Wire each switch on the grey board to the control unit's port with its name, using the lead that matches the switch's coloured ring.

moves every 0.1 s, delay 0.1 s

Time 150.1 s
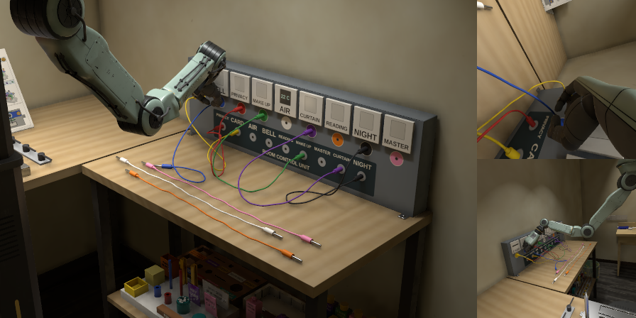C523 R479666755540583539430500572005t523538629i525573630m508553587r486549577e438636641

R485486476492512510500t500499500
R487493473489517515500
R488497471488520518500
R488499471488521519500
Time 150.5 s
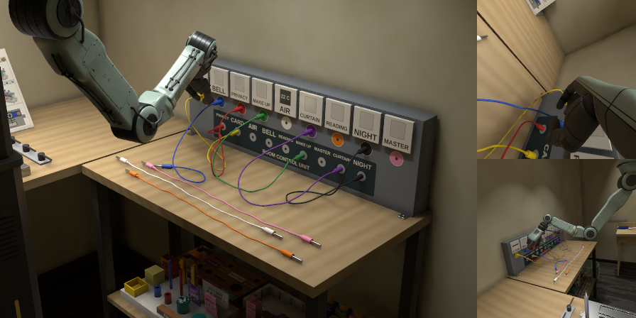C523 R471661742531593520447499585012t522534629i523579630m508552590r486549579e435640638

R488500471490520520500
R489502470492520521500
R489509470493521521500
R488518470495520521500
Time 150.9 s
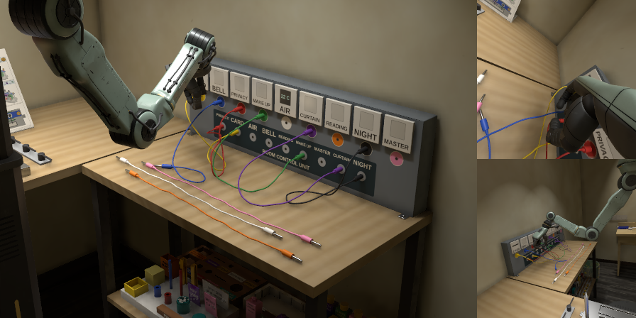C523 R466662730508600503472499596012t522534629i523579630m508552590r486549579e435642634

R489531470497519521500
R490543472499519520500
R491548475500516517500
R492546479500513514500
